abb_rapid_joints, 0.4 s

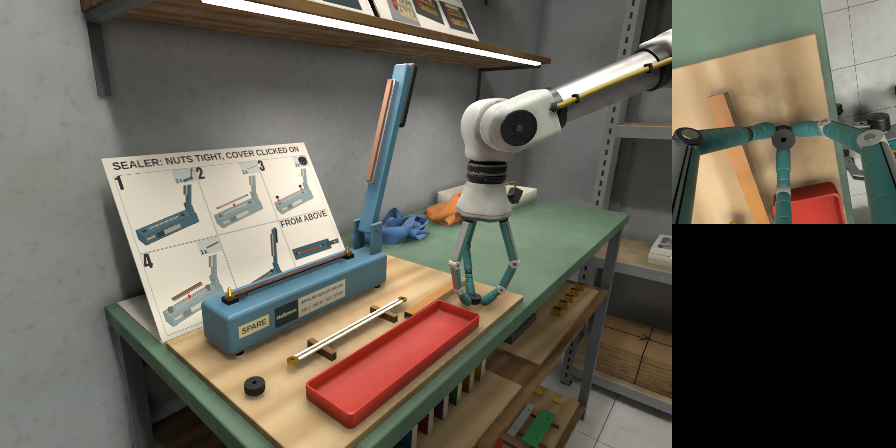R joints 86 79 -112 116 76 -67 -93, 439 -441 25, 0 0 -100, -69 73 0, 20, tips 0 -16 199, 14 8 200, -15 8 200. Torso joints 415. Camera 198 204 342, 63 -73 -28, -76 -65 0
MoveAbsJ [86.2,78.5,-111.9,116.4,76.5,-67.4,-92.6], vmax, fine, tool0;
g_MoveTo 19.6;
Set_thumb [0.0,-16.2,198.6];
Set_index [13.9,7.8,199.6];
Set_middle [-14.7,7.6,199.8];
Set_torso [414.9];

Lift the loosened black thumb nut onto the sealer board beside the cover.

MoveAbsJ [86.2,78.8,-111.7,116.7,76.5,-67.2,-94.3], vmax, fine, tool0;
g_MoveTo 26.4;
Set_thumb [0.0,-20.4,198.6];
Set_index [17.7,9.3,199.6];
Set_middle [-17.3,9.2,199.3];
